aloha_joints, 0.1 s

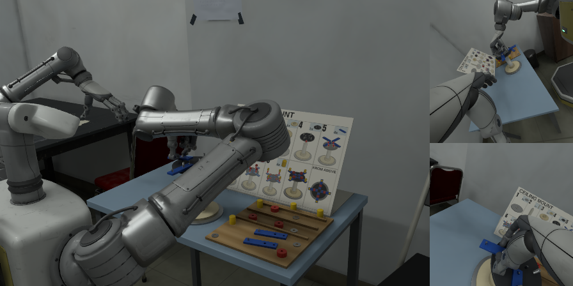R joints 110 41 -74 121 74 -83 107, 550 91 174, 3 16 -99, 100 6 4, 6, tips 17 35 123, 18 66 124, 7 48 68, -11 46 61. L joints 81 99 -47 95 136 -91 -39, 509 449 235, 0 0 -100, -36 93 0, 104, tips 6 35 118, 25 -136 118, 7 -137 118, -12 -138 114. Torso joints 473. Base. Camera -252 -830 611, 68 66 -31, 68 -73 -5
[1.414, 1.725, -0.824, 1.652, 2.381, -1.583, -0.684, 1.00, 0.006, 0.035, 0.118, 0.025, -0.136, 0.118, 0.007, -0.137, 0.118, -0.012, -0.138, 0.114, 1.924, 0.709, -1.294, 2.110, 1.290, -1.454, 1.868, 0.06, 0.017, 0.035, 0.123, 0.018, 0.066, 0.124, 0.007, 0.048, 0.068, -0.011, 0.046, 0.061, 0.473, 0.000, 0.000, 0.000]

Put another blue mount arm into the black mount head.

[1.414, 1.725, -0.824, 1.653, 2.381, -1.583, -0.684, 1.00, 0.006, 0.035, 0.117, 0.024, -0.136, 0.118, 0.007, -0.137, 0.118, -0.012, -0.138, 0.114, 1.915, 0.706, -1.299, 2.115, 1.279, -1.452, 1.875, 0.00, 0.018, 0.050, 0.117, 0.021, 0.051, 0.116, 0.007, 0.048, 0.068, -0.011, 0.047, 0.061, 0.473, 0.000, 0.000, 0.000]
